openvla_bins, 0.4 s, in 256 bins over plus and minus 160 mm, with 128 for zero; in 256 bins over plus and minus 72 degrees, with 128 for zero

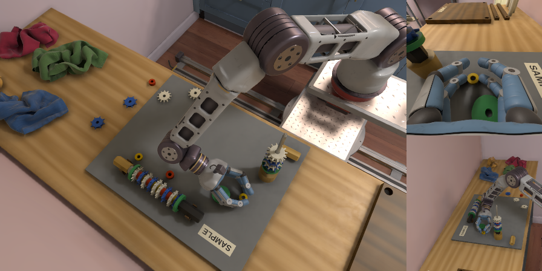R 118 179 824, 80 59 13, -51 77 -39, 13, tips 18 -15 146, 18 14 146, -18 16 147, -18 -22 147. Base. Camera 853, -4 -47 -88

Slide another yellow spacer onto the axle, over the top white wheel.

128 124 120 128 128 128 28 128 128 128 128 128 128 128 128 128 128 128 128 128 128 128
